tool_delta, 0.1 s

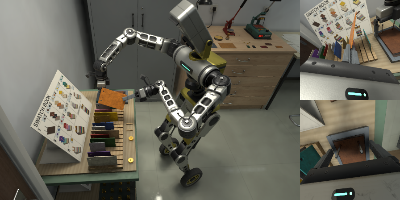R -259 860 1048, 0 100 0, -9 0 100, 110. L -102 746 873, -93 33 -14, 8 57 82, 2. Base. Camera 915, 3 65 76, 100 -5 0

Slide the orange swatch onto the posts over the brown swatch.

R500500467500500500500 L490496506506512530498 B500500500
